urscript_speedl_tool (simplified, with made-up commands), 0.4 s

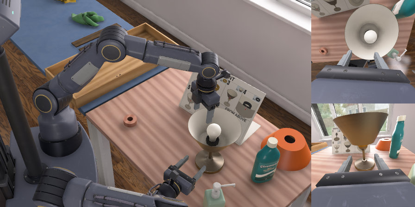R 143 1215 915, 63 3 77, 77 0 -63, 68. L 168 1036 1009, 0 100 0, 49 0 -87, 69. Base. Camera 1323, 0 70 71, 100 0 0

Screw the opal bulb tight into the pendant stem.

halt
